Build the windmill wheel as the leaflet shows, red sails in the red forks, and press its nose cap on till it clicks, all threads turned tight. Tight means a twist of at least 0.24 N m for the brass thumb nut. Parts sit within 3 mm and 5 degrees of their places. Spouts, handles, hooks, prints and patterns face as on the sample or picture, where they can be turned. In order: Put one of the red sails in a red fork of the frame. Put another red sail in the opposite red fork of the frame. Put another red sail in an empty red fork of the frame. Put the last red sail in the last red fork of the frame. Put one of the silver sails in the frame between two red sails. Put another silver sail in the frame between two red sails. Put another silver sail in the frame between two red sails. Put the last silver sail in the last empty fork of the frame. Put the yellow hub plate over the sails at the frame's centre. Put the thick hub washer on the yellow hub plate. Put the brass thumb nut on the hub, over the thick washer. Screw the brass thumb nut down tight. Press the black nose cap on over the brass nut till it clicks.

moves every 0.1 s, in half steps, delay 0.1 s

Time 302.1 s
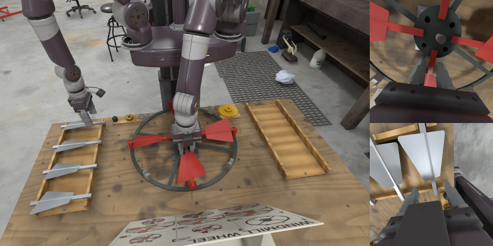C545 R401645407501600500486500599068e407518412 L503646363500600501599500515028e518529397

R502500503500500500472 L501498502
R501504504 L501492502
R502512506 L501484502
R503524510 L501462502
R502534512500498503486 L502440503
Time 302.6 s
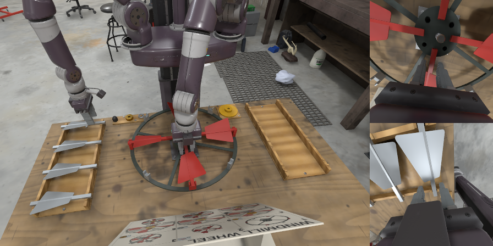C545 R401647408501600500485500599040e407519413 L503644363500600501599500515028e518528398

R502534509 L504426502498498501500
R501528504 L508426504498494504534
R501518502 L515442503496486508500
R501510502500500500474 L522464503494480512500
L528482503494474518500
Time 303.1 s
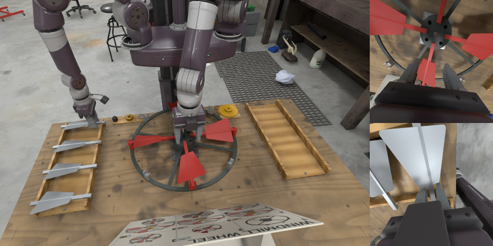C545 R401654409500600500485500599013e409527415 L505627363496600498597505522062e522515403

R502502503 L529490505492470522500
L531492503493468523500e539482504
L534492504495470522500e541488503
L534492504495470522500
R502500503 L531494506496470524500
